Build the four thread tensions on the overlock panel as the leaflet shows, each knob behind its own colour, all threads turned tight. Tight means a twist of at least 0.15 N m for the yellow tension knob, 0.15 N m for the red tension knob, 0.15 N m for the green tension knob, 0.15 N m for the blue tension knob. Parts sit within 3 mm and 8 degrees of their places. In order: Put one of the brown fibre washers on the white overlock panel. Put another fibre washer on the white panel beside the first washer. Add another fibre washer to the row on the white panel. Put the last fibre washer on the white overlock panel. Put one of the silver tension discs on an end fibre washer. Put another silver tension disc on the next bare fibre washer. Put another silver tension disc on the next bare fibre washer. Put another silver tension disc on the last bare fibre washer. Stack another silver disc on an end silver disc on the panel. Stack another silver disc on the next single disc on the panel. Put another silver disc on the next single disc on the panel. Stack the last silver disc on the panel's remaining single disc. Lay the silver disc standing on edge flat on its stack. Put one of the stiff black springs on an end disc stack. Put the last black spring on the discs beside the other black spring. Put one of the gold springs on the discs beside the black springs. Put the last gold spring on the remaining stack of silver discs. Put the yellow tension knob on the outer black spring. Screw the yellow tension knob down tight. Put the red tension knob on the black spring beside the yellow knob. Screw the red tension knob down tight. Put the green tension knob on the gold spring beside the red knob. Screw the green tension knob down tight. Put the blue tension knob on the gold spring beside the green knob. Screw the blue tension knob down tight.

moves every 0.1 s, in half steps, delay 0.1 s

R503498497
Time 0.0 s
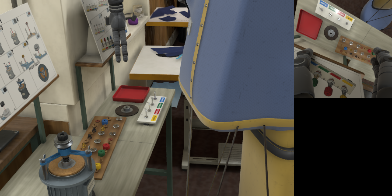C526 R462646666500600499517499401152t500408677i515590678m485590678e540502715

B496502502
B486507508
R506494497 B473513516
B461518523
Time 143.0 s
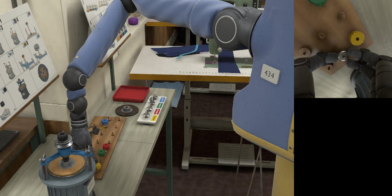C526 R428731564501597476560480422019t500478658i515520660m485519660e477587661

hold
R506498500
hold
hold
hold
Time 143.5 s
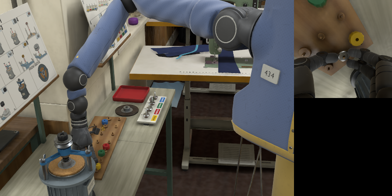C526 R428731564501597476560480422019t500478658i515520660m485519660e477587661

R504490499
R504484499
R501476499
R504472501
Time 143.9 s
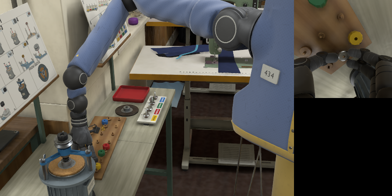C526 R428730564501597476560480422019t500478658i515520660m485519660e477586661

R514470517
R526470539500504500500
R543476561500508500500
R557486584500510500500m500497498
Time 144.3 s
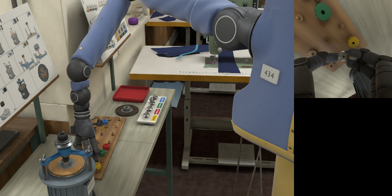C526 R434724572500597476557480421019t500478658i515520660m485519660e481569662

R565490596497512500500e540396503
R567490597497514500500
R564490597500516500500
R565490598500518500500
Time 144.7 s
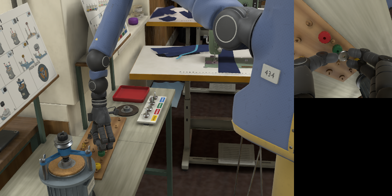C526 R446722590498597475550480416019t500478658i515520660m485519660e488552662

R562490598500518500500
R558490600500518500500
R554492601500520500500
R548492604500520500500
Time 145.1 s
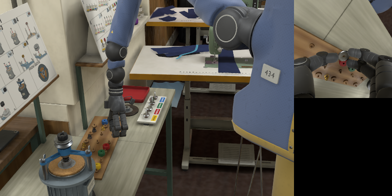C526 R459721612495597476538480410019t500478658i515520660m485519660e497537662

R545490607500520500500
R545490607500522500500
R545492607500522500500
R545490607500520500500
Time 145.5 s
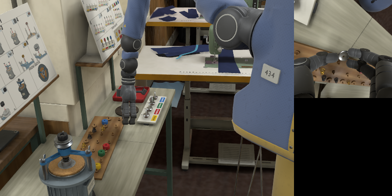C526 R470719639490597477520479404019t500478658i515520660m485519660e506527662

R545490604500520500500
R544492605501522501500
R544492605501520501500
R544492605500518500500
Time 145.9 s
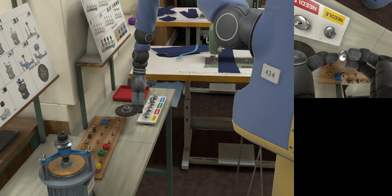C526 R478718660487597479507479402019t500478658i515520660m485519660e510525664

R544490605500518500500
R544490605503518500500
R545492604503518500500
R542492601500516500500
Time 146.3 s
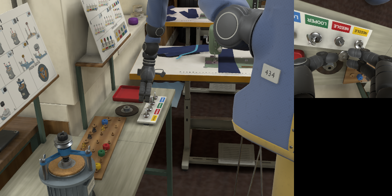C526 R489717686484597481492480402019t500478658i515520660m485519660e517526668

R541492600500514500500
R538492594503512500500
R533494580503510500500
R526498561500506500500
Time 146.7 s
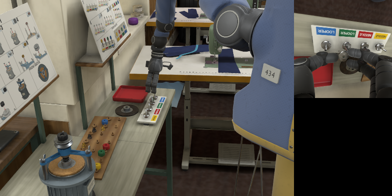C526 R497716707482597483483480404019t500478658i515520660m485519660e522530672

R519506540500504500500
R510514521
hold
R501500499
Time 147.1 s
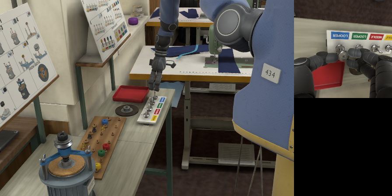C526 R500718713482597482481479404019t500478658i515520660m485519660e523533674

hold
hold
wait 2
R499498499
R496498499
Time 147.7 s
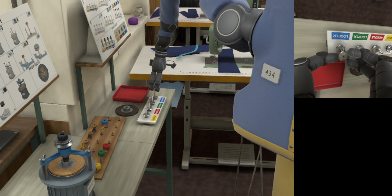C526 R500718713482597483481479404019t500478658i515520660m485519660e523534674

hold
hold
R500496497i500498500m500496498
hold
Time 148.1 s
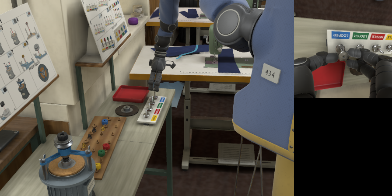C526 R499718713482597483481479404019t500478658i515520660m485519660e523534674

hold
R500500500
R500502500
R499504499
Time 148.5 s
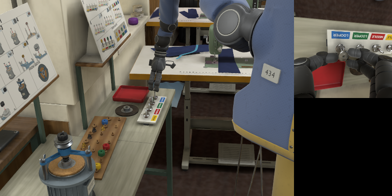C526 R499718714482597483481479404019t500478658i515520661m485519660e523534675

R500506497
R500506497
R500506497
R500508497
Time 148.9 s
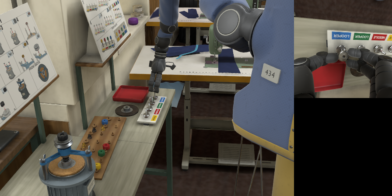C526 R499721714482597483481479404019t500478658i515520661m485519660e522536675

R500510497
R501516499
R501520499
R501522499t500501499i500499499m500497498
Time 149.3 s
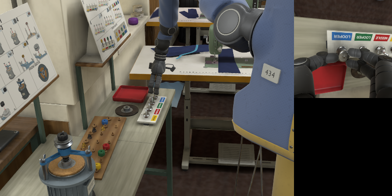C526 R499724714482597483481479404019t500478658i515520661m485519660e521540677

R501518496
R501508496i500498499
R503502497t500501500i500499500m500498499
Rt500500501i500500501m500500501
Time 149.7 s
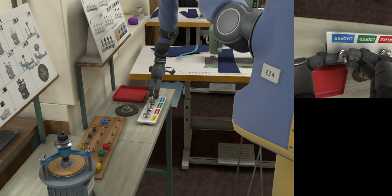C526 R499727714482597483481479404019t500478657i515520660m485519660e520542677

Rt500498501i500502500m500501500
Rt500497501i500503500m500503500
Rt500495501i500504500m500504499
Rm500503500
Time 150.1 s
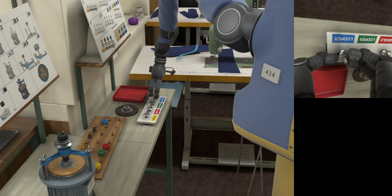C526 R499728714482597483481480404022t500477657i515522660m485521660e520542677

Rt500498501i500503500m500503500
Ri500501500
hold
hold
hold
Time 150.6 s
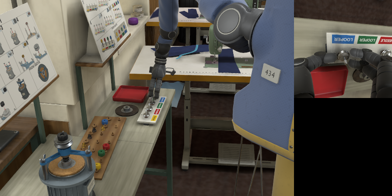C526 R499728714482597483481479404028t500474658i515525661m485525660e520542677

R499482499
R499466499
R500450497
R500444492500498500500t500505500i500495499m500496500e514466489
R497452480506482494500i500494499m500495500e507464485
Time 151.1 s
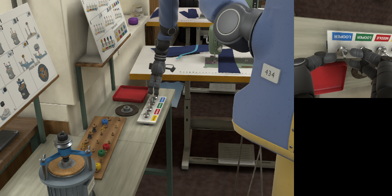C526 R499722714482597483481480404028t500474658i515525661m485525660e522537676

R491468465511464489500t500505500m500495500e496468482
R486484457516454487500t500503500i500496500m500496500e488478481
R485494456517448489500m500497500e461488474
R486500455519446490500t500499500i500499500m500499500e437492467
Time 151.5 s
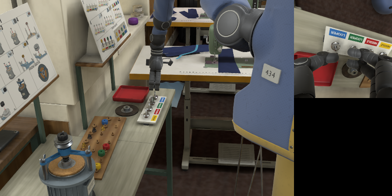C526 R498715707492599489508490401017t500480658i515518660m485519660e521526669

R489504455519450490500t500501500m500499500e434498467
R493510465513466493500i500499500m500499500
R496514479509484497500i500500501
R499510490503494500500i500500501
